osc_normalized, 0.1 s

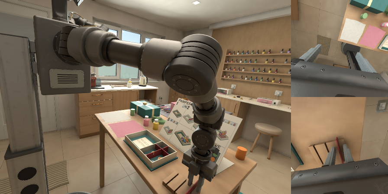R 401 -578 38, -1 0 -100, 8 -100 0, 24. L 428 428 468, 0 0 -100, 0 -100 0, 110. Base. Camera -28 -772 466, 60 76 -22, 79 -60 8

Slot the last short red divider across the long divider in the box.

[0.000, 0.000, 0.000, 0.000, 0.000, 0.000, 0.56, 0.000, 0.000, 0.000, 0.000, 0.000, 0.000, -1.00, 0.000, 0.000, 0.000]
